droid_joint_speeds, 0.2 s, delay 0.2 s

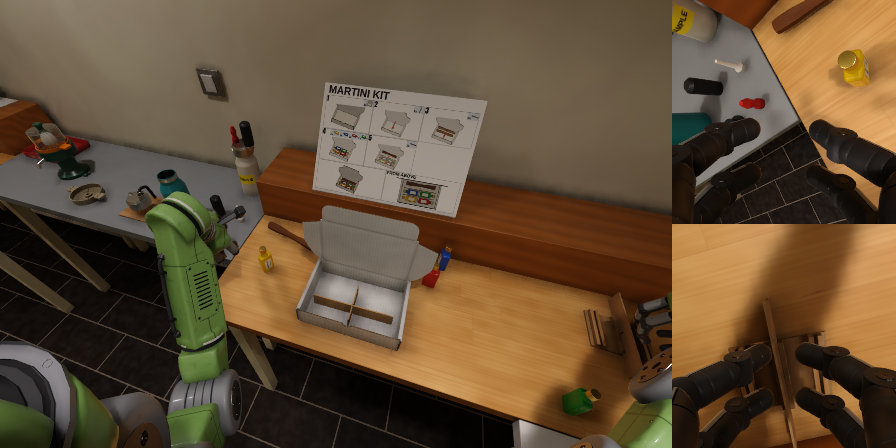R joints 47 33 53 16 134 129 18, 465 -612 967, -1 2 -100, 37 93 1, 16, tips 18 -16 146, 18 16 146, -18 16 147, -18 -16 147. L joints 20 -1 34 108 129 135 152, 534 363 1027, 54 20 -82, -57 -63 -53, 33, tips 18 25 147, 18 -25 147, -18 -25 147, -18 25 146. Torso joints 720. Base. Camera 112 11 1568, 69 11 -72, 15 -99 0

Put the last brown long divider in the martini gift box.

[-0.04, 0.41, -0.72, 0.01, 0.29, -0.46, 0.10, 0.88, 0.000, 0.000, 0.000, 0.000, 0.000, 0.000, 0.000, 0.000, 0.000, 0.000, 0.000, 0.000, 0.01, -0.03, 0.02, 0.01, 0.02, -0.01, 0.00, 0.73, 0.000, 0.000, 0.000, 0.000, 0.000, 0.000, 0.000, 0.000, 0.000, 0.000, 0.000, 0.000, 0.004, 0.000, 0.000, 0.00]
